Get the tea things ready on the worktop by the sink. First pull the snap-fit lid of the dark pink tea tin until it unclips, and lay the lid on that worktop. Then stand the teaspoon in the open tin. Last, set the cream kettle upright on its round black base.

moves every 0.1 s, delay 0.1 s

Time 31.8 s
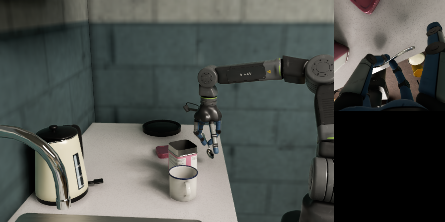C517 R539620546500600500598500518003t500491646i601500640m500510646r394500636e621550508

R501488492
R501493495
hold
hold
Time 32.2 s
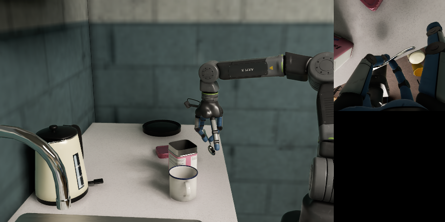C517 R539616544500600500598500518003t500491646i601500640m500510646r398500639e622547505

hold
R497492498500497500500
R494482495501495501500
R490469491502492502500
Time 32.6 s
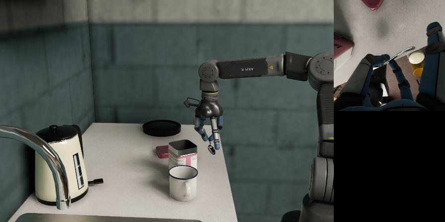C517 R539615543500600500598500520003t500491646i601500640m500510646r398500639e622547505

R487460489503489503500
R484455486503486503500e493493491
R481454483503484503500e491493492
R479459481503483503500e490495494
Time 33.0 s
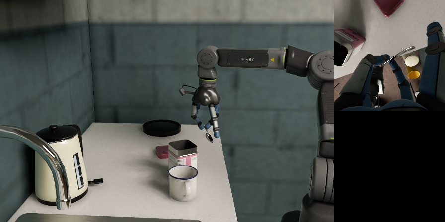C517 R533598538496600504593503536003t500491646i601500640m500510646r398500639e620545501

R478467481504482504500e491497497
R478477482504482504500e493499499
R478484481504481504500e493500500
R478490481504481504500
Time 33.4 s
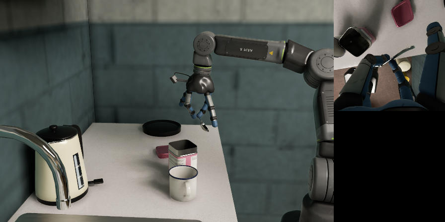C517 R525589532490599507583505556003t500491646i601500640m500510646r398500639e617544501

R478494481504482504500
R478498482504482504500
R478500481504482504500
R478501481504482504500
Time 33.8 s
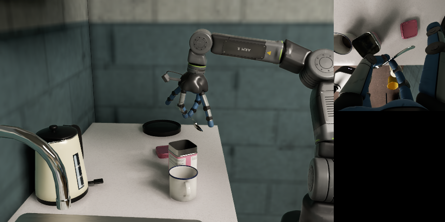C517 R518587526484598509570505572003t500491646i601500640m500510646r398500639e615544501

R478501481505482504500
R478502481505482504500
R478502481505482504500
R479502482504483504500
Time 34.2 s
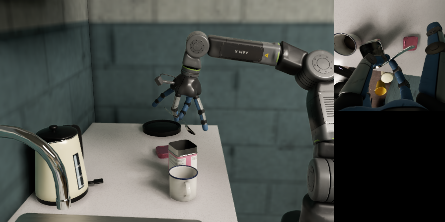C517 R509588519477597510551503586003t500491646i601500640m500510646r398500639e613546503

R481502484504485504500
R485501487503488503500
R489501490502491502500
R493501495
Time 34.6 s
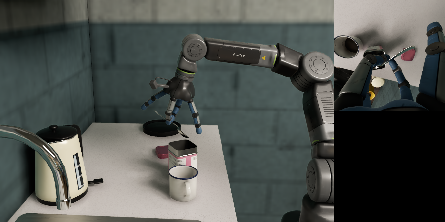C517 R503588514472595510535501594003t500491646i601500640m500510646r398500639e611547505

hold
R499500499500499500500
hold
hold
